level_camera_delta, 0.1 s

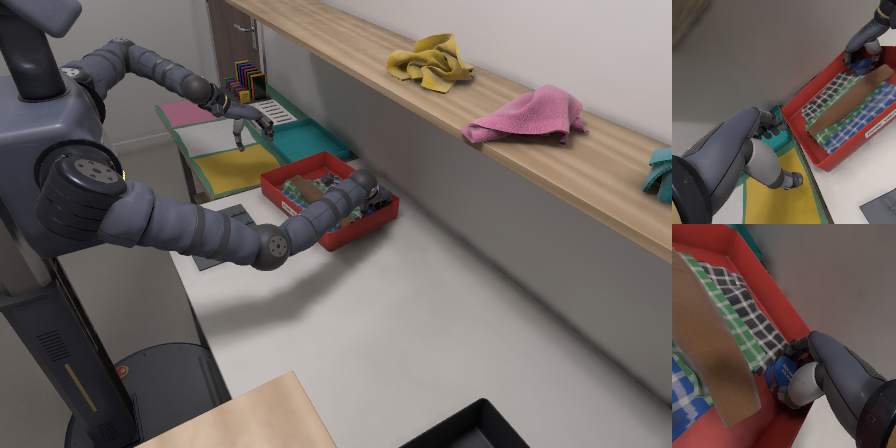R 107 762 1008, 4 99 10, 39 -10 92, 34, tips 15 22 124, 21 71 125, 4 72 125, -13 66 121, -27 68 109. L -225 605 1145, 15 99 8, -87 17 -46, 73, tips 15 -3 125, 21 -91 125, 4 -91 125, -13 -91 122, -27 -91 109. Base. Camera 1588, 1 62 78, 100 -1 0

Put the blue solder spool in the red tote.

R500501500500500500485t500515497i499493499m500495499r500498500l500500500 L500500500500500500499t500500500i500500500m500500500r500500500l500498499
